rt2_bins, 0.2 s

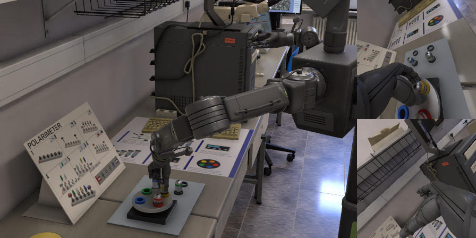R 442 -272 471, 48 86 -15, 87 -49 -6, 81, tips 13 -10 103, 18 89 104, 3 90 105, -11 90 102, -24 88 86. L 448 336 93, -16 12 -98, -77 60 20, 31, tips 13 -18 105, 20 -61 105, 5 -62 105, -8 -34 55, -18 -33 50. Base. Camera -402 1450 871, 54 -76 -36, -81 -58 0

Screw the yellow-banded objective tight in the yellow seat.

0 128 128 128 128 128 128 0 128 128 128 128 128 128 128 128 128 128 128 128 128 128 128 128 128 128 129 128 210 157 128 128 128 128 128 128 128 128 128 128 128 128 128 128 128 128 128 128
